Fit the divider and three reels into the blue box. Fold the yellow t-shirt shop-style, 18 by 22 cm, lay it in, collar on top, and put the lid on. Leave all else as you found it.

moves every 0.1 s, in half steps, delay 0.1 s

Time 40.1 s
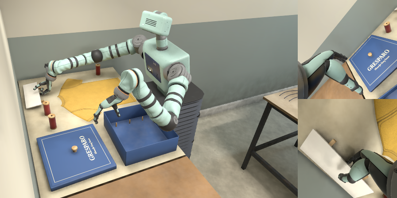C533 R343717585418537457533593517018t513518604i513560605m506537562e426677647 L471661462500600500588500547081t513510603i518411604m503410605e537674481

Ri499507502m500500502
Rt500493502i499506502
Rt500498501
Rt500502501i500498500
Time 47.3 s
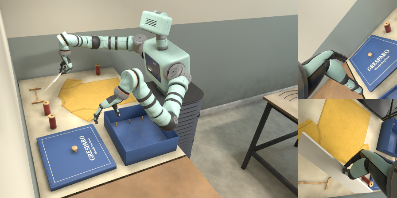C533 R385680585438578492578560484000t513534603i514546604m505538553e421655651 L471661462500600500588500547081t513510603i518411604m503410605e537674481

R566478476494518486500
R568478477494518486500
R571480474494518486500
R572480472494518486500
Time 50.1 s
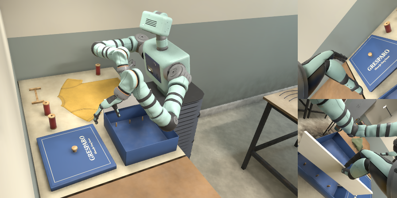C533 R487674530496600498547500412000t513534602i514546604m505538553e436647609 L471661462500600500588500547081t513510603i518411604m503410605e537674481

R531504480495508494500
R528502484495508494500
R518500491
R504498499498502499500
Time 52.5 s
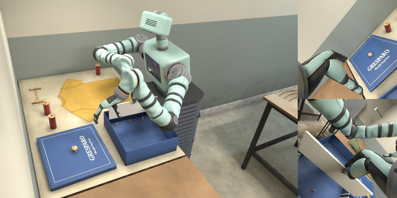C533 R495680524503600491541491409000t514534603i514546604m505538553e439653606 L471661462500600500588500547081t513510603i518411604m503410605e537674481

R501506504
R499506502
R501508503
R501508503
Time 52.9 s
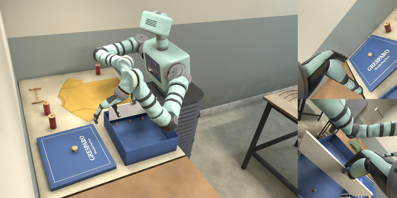C533 R495682524503600491542491410000t514534603i514546604m505538553e439655606 L471661462500600500588500547081t513510603i518411604m503410605e537674481

R501508503
R501508504
R501508504
R501504503
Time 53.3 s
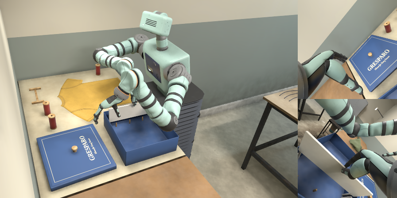C533 R495685524503600491542491410000t514534603i514546604m505538553e439657606 L471661462500600500588500547081t513510603i518411604m503410605e537674481

R501500503
hold
hold
hold
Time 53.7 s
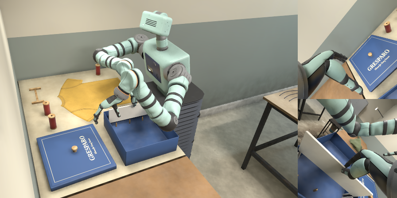C533 R495686524503600491542491410000t514534603i514546604m505538553e439658606 L471661462500600500588500547081t513510603i518411604m503410605e537674481

hold
hold
R501496504
hold
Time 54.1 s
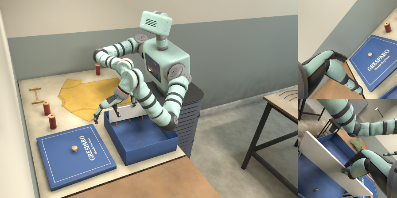C533 R495686524503600491542491410000t514534603i514546604m505538553e439657606 L471661462500600500588500547081t513510603i518411604m503410605e537674481

hold
hold
hold
R501498503499498502500
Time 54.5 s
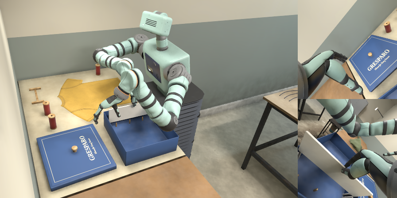C533 R495686524503600491542491410000t514534603i514546604m505538553e439657606 L471661462500600500588500547081t513510603i518411604m503410605e537674481

hold
hold
R501498503
R501500503
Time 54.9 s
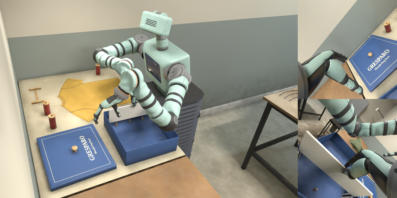C533 R495686524502600491543491410000t514534603i514546604m505538553e439657606 L471661462500600500588500547081t513510603i518411604m503410605e537674481

R501502503
R501504503
R501504504
R501504504
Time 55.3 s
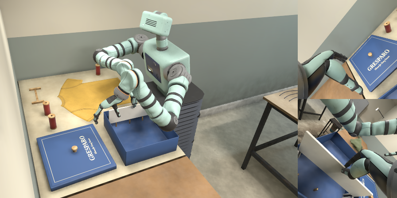C533 R495687524502600491543491410000t514534603i514546604m505538553e439658606 L471661462500600500588500547081t513510603i518411604m503410605e537674481

R499504502
R501502503e504512499
R501500503e504510499
Re503504499
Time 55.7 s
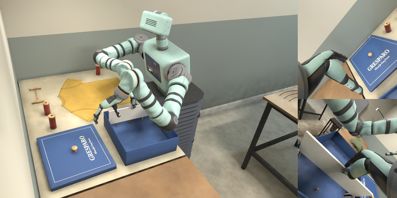C533 R495688524502600491543491410000t514534603i514546604m505538553e439660606 L471661462500600500588500547081t513510603i518411604m503410605e537674481

hold
hold
Rt505526485i507471481
R501500504
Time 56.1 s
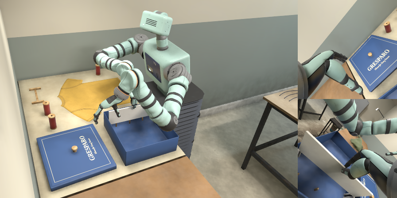C533 R495689524502600491543491410000t514534603i514546604m505538553e440660606 L471661462500600500588500547081t513510603i518411604m503410605e537674481

R501506504
R501508503
R501508503
R501508503
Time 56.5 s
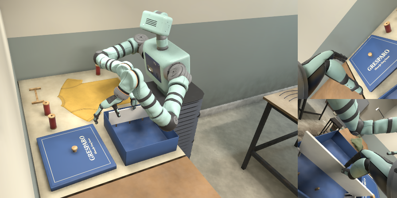C533 R495690524502600491543491410000t514534603i514546604m505538553e440661607 L471661462500600500588500547081t513510603i518411604m503410605e537674481

R501508504
R501508504
R501508503
R501508503
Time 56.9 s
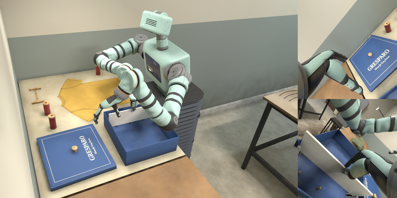C533 R495693524502600491543491410000t514534603i514546604m505538553e440663607 L471661462500600500588500547081t513510603i518411604m503410605e537674481

R499508502
R499508504
R501508504
R501506503
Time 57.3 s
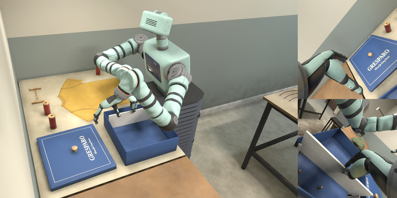C533 R494696524502600491543491410000t514534603i514546604m505538553e440665607 L471661462500600500588500547081t513510603i518411604m503410605e537674481

R501506503
R501508503
R501508503
R501508504
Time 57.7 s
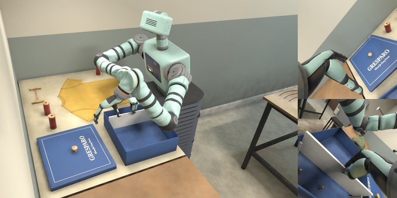C533 R495698524502600491543491410000t514534603i514546604m505538553e440666607 L471661462500600500588500547081t513510603i518411604m503410605e537674481

R501508504
R501508503
R501508503
R501508504
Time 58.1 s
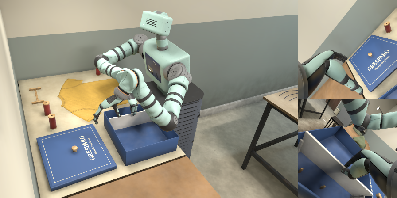C533 R495701524502600491543491410000t514534603i514546604m505538553e440668608 L471661462500600500588500547081t513510603i518411604m503410605e537674481

R501508504
R499508502
R499508502
R501508504
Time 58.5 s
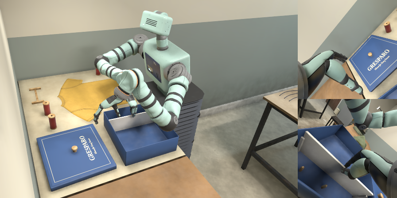C533 R495703524502600491543491410000t514534603i514546604m505538553e440670608 L471661462500600500588500547081t513510603i518411604m503410605e537674481

R501508504
R501496503
Rt505526486
hold
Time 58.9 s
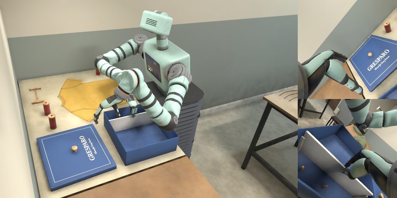C533 R495703524502600491543491410000t514534602i514546604m505538553e440670608 L471661462500600500588500547081t513510603i518411604m503411605e537674481

hold
hold
hold
Rt504523489i506475485
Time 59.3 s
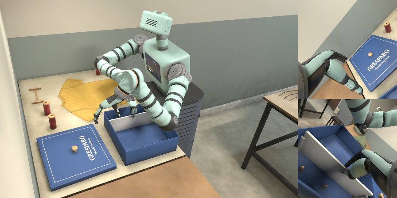C533 R495703524502600491543491410000t514534603i514546604m505538553e440670608 L471661462500600500588500547081t513510603i518411604m503410605e537674481

Rt501510496i502489495
Rt500499500i500501500
hold
Rt500498500i500501500
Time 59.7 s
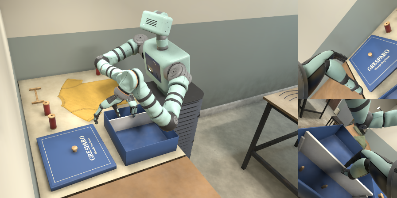C533 R495703524502600491543491410000t513533603i514547604m505538553e440670608 L471661462500600500588500547081t513510603i518411604m503410605e537674481

hold
Rt501498500i500501500
Rt501497500i500503500
Rt500497500i499504500
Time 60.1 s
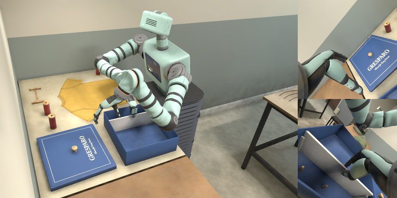C533 R495703524502600491543491410000t514530603i514549604m505538553e440670608 L471661462500600500588500547081t513510603i518411604m503410605e537674481

Rt500496500m500500502
Rt499496501i499503501m500498503
Rt499494501i500505501m500497505
Rt499495501m500500504
